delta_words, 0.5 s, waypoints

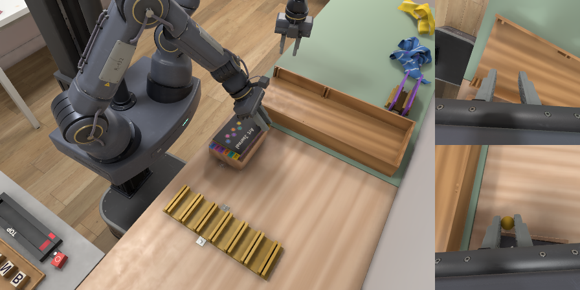R 151 731 631, 58 77 -26, -39 -1 -92, 20. L 242 656 894, 0 100 0, 97 0 -23, 33. Base. Camera 849, 0 80 60, 100 0 0

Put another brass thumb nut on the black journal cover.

R left 6 down 11 away 30 ccw 1 close 20 L near 1 B500500500
